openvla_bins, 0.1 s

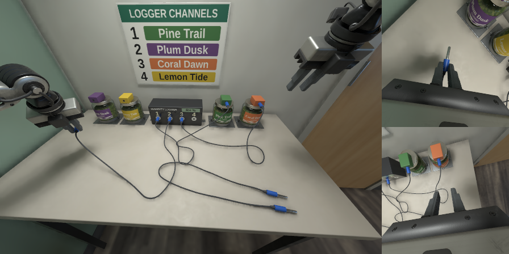R 310 -119 367, 2 46 89, 100 3 -4, 28. L -421 5 465, -19 52 83, 85 -32 40, 13. Base. Camera 1231, 0 -78 -63

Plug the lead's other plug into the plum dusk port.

128 128 128 128 128 128 64 124 120 133 129 138 137 0 128 128 128
